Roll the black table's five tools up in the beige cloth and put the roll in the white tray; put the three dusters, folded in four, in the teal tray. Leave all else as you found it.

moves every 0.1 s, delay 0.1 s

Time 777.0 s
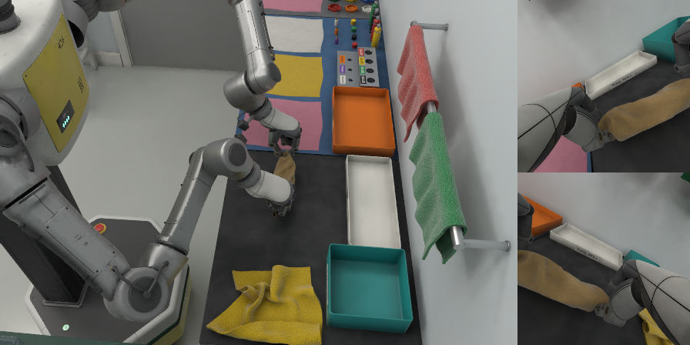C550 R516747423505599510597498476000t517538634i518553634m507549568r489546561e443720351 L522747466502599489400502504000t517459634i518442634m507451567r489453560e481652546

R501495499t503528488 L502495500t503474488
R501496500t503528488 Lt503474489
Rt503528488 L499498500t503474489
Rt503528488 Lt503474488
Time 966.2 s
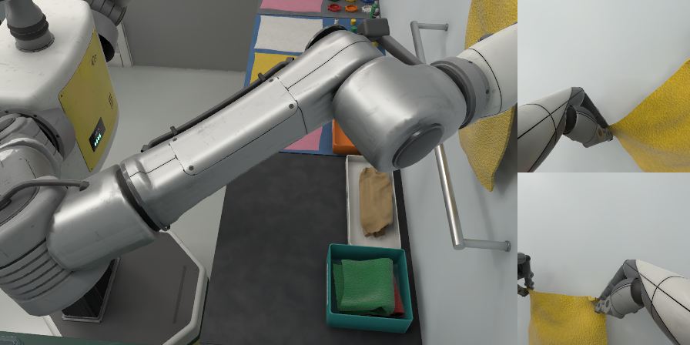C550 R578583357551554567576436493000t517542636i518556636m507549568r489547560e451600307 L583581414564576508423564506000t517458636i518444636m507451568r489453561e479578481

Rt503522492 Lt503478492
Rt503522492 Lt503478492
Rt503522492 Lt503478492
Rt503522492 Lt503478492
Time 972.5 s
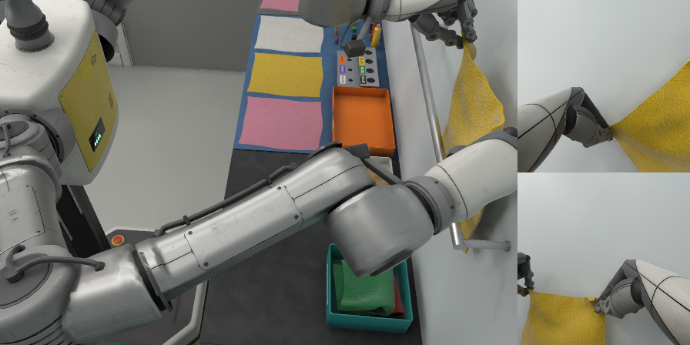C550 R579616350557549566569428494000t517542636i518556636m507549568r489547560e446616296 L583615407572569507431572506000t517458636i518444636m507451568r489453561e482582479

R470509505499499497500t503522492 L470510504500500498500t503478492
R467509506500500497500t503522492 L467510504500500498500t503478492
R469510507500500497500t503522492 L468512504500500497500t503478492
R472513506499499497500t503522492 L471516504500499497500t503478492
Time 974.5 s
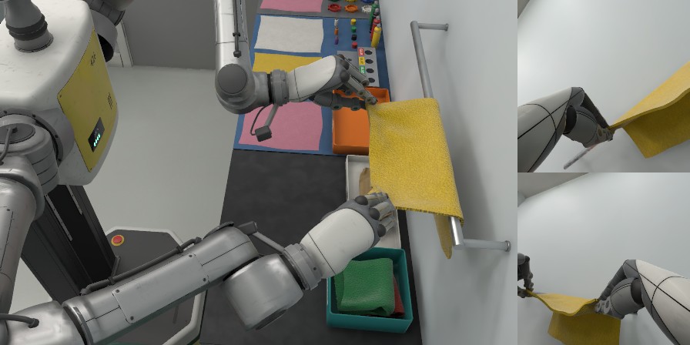C550 R549648353566538565553415496000t517542636i518555636m507549568r489547560e428624287 L553647409585552507447585504000t517458635i518444636m507451568r489453561e481583469

Rt503523491 Lt503479492
Rt503523492 Lt503478492
Rt503523492 Lt503478492
R499498501t503523492 Lt503479492
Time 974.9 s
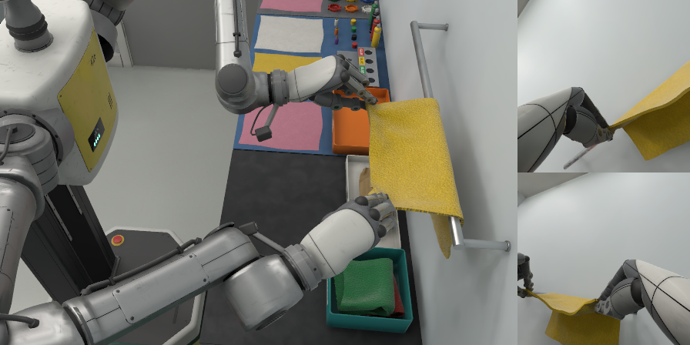C550 R549648353566538565553415496000t517541636i518555636m507549568r489547560e428624287 L553647409585553507447585504000t517458635i518444636m507451568r489453561e481583469

Rt503523491 Lt503479492
Rt503523491 Lt503479492
Rt503523491 Lt503478492
Rt503523492 Lt503478492
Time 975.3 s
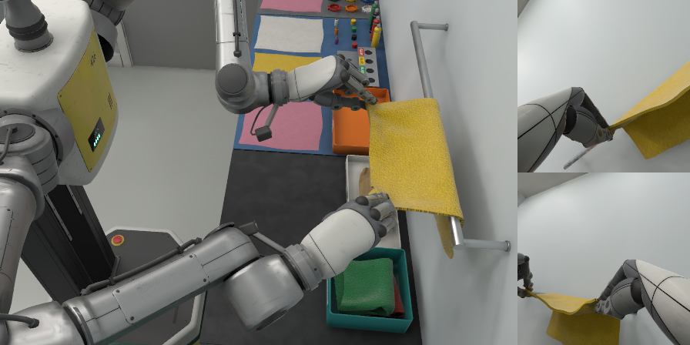C550 R549648353566538565553415496000t517541636i518555636m507549568r489547560e428624287 L553647409585553507447585504000t517458635i518444636m507451568r489453561e481583469

Rt503523492 Lt503479492
Rt503523492 Lt503479492
Rt503523491 Lt503479492
Rt503523491 Lt503478492
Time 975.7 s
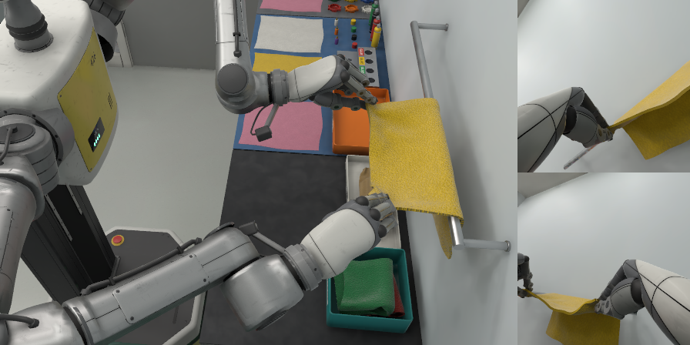C550 R549648353566538565553415496000t517542636i518555636m507549568r489547560e428624287 L553647409585553507447585504000t517458635i518444636m507451568r489453561e481583469

Rt503523491 Lt503478492
Rt503523492 Lt503479492
Rt503523492 Lt503479492
Rt503523492 Lt503479492
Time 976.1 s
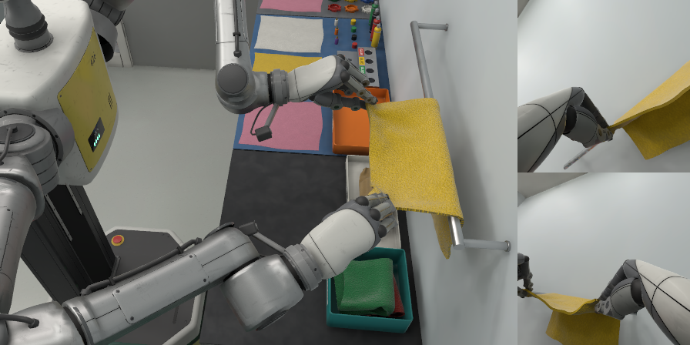C550 R549648353566538565553415496000t517541636i518555636m507549568r489547560e428624287 L553647409585553507447585504000t517458635i518444636m507451568r489453561e481583469

Rt503523491 Lt503478492
Rt503523491 Lt503478492
Rt503523491 Lt503479492
Rt503523492 Lt503479492
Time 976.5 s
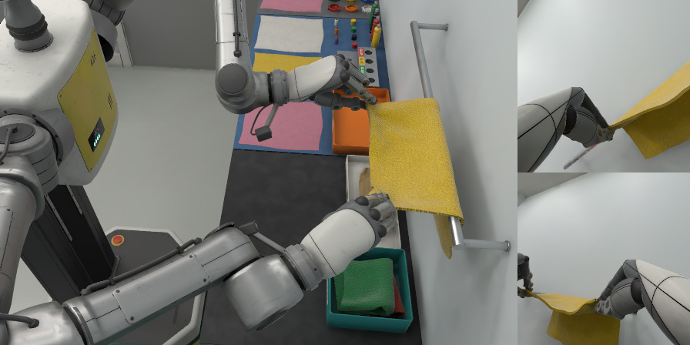C550 R549648353566538565553415496000t517541636i518555636m507549568r489547560e428624287 L553647409585553507447585504000t517458635i518444636m507451568r489453561e481583469

R499500501t503523492 L498500502t503479492
R499501501t503523492 L498501502t503478492
R500504502t503523491 L498505501t503478492
R500507502t503523491 L498509501t503479492
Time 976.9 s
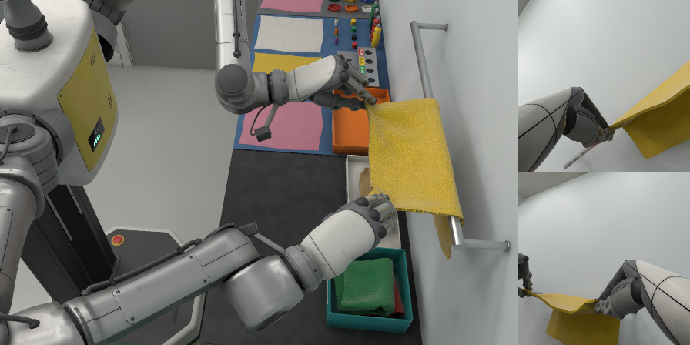C550 R549648353566538565553415496000t517542636i518555636m507549568r489547560e428624287 L553648410585552507447585504000t517458635i518444636m507451568r489453561e482584469

R501510501t503523491 L498512502t503479492
R501512501t503523492 L498514502t503479492
R502514502501500500500t503523492 L500515501t503478492
R504514502t503523492 L503516501t503478492
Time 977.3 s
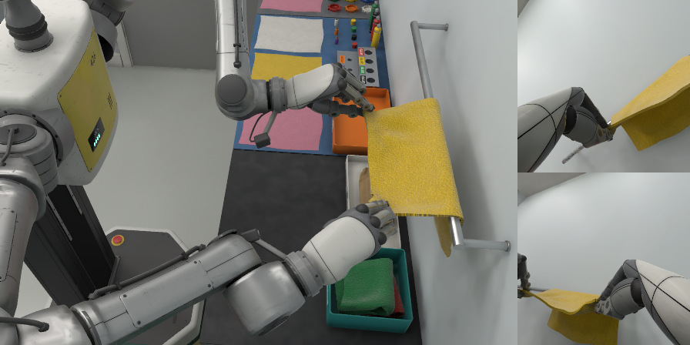C550 R550653353566538565553415496000t517541636i518555636m507549568r489547560e430627287 L552654410585553507447585504000t517458635i518444636m507451568r489453561e484587466

R505514501t503523491 L505515501t503478492
R505513501t503523491 L505515501t503479492
R503509501t503523491 L503510501t503479492
R501505501t503523492 L502506501t503478492
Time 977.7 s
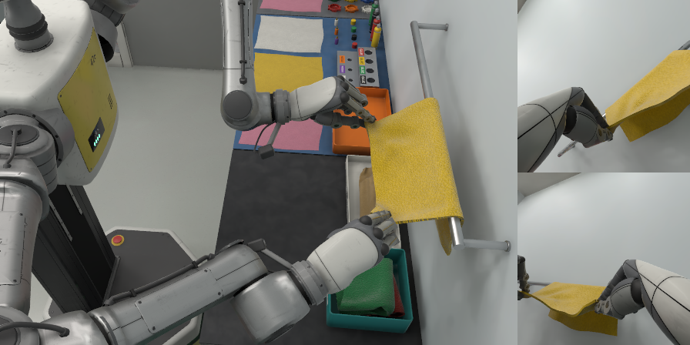C550 R553659353566537566553415495000t517541636i518555636m507549568r489547560e434629287 L555661409585553507447585504000t517458635i518444636m507451568r489453561e487592464

Rt503523492 Lt503478492
Rt503523492 Lt503478492
Rt503523491 Lt503479492
Rt503523491 Lt503479492
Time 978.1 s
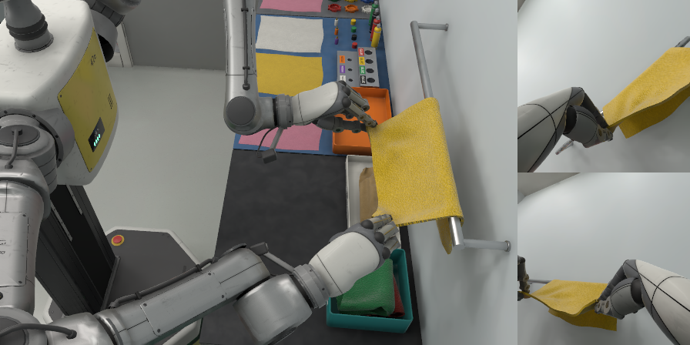C550 R553660353566537565553415495000t517542636i518555636m507549568r489547560e434630287 L555662409585553507447585504000t517458635i518444636m507451568r489453561e487592464

Rt503523491 Lt503478492
Rt503523492 Lt503478492
Rt503523492 Lt503478492
Rt503523492 Lt503479492
Rt502522492i503482493 Lt502480492i503519492
Rt501512495i501492496m500499504r501499503 Lt501489495i502509496m500501504r500501503
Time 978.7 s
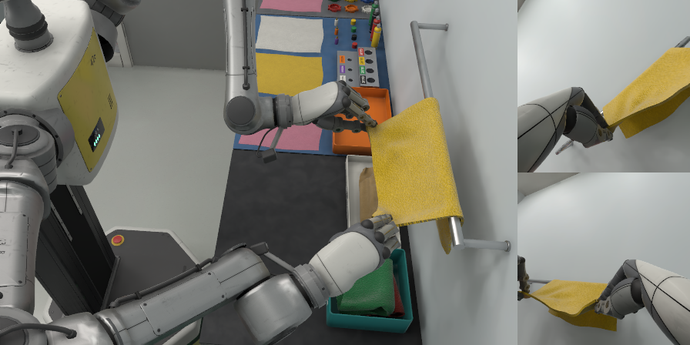C550 R553660353566537565553415495000t517542636i518555636m507549568r489547560e434630287 L555662409585553507447585504000t517458635i518444636m507451568r489453561e487592464

Rt499497498i498511501m500498508r500499506 Lt499504498i498491500m500502508r500501506
Rt498489498i497519501m500499507r501497510 Lt498513500i496485500m500501507r500503510
Rt498488499i498518500m500499505 Lt498514500i496485499m500501508
Ri499510499m500500502r500499505 Li498490499m500500502
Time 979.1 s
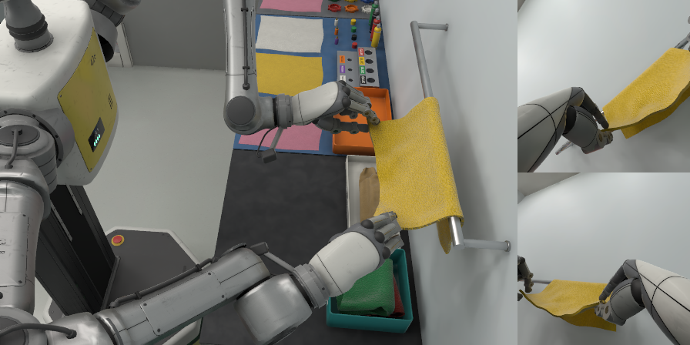C550 R553660353566537565553415495005t516536634i516568636m507547575r489544568e434630287 L555662409585553507447585504005t516464634i518433636m507453575r489456568e487592464

Rt499496500i500501499m500500502 Lt500504500i499497499m500500502
Rm500500502 Lm500500502
Rm500500502 Lt500499500
Rm500500502
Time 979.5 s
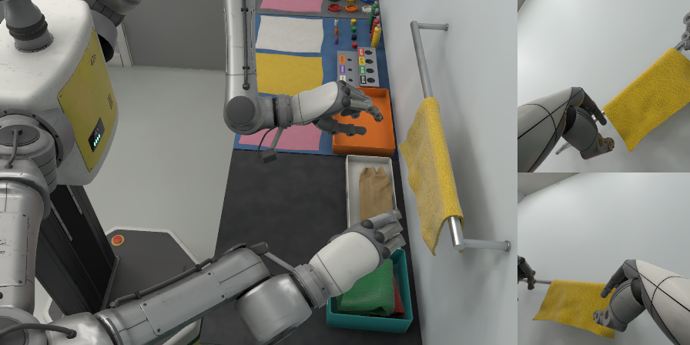C550 R553660353566537565553415495014t515529634i516572635m507547578r489544571e434630287 L555662409585553507447585504015t515471634i516428635m507453579r489457571e487592464

Rm499500502
hold
hold
hold
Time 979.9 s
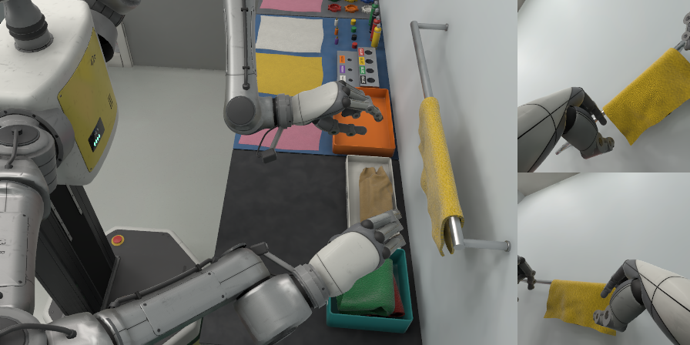C550 R553660353566537565553415495014t515529634i516572635m506546580r489544571e434630287 L555662409585553507447585504014t515471634i516428635m507453579r489457571e487592464

hold
hold
hold
hold
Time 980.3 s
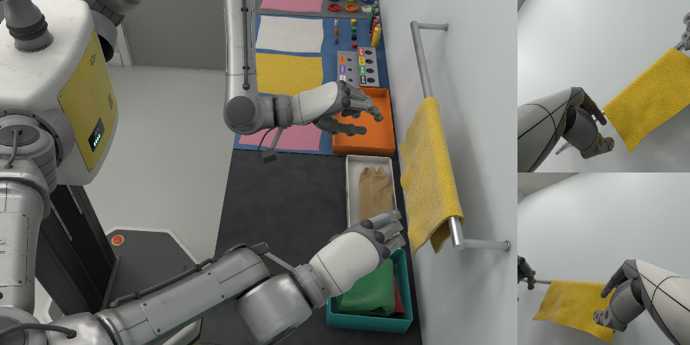C550 R553660353566537565553415495014t515529634i516572635m506546580r489544571e434630287 L555662409585553507447585504014t515471634i516428635m507453579r489457571e487592464

hold
hold
R497499501t500498500i500502500 L497499502t500503500i500498500
R495499501500500501500t499494500i500506500 L496499502500500501500t499507500i500494500
